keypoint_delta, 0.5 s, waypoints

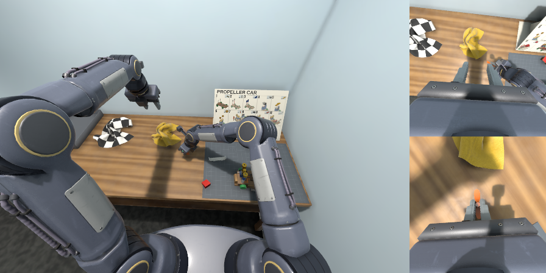R -118 713 525, -35 91 23, 55 0 83, 10. L -225 397 528, 2 91 41, 100 0 -5, 43. Base. Camera 728, 0 75 67, 100 0 0

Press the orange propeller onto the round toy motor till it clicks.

R505480495502500504498500496 L500500500 B500500500
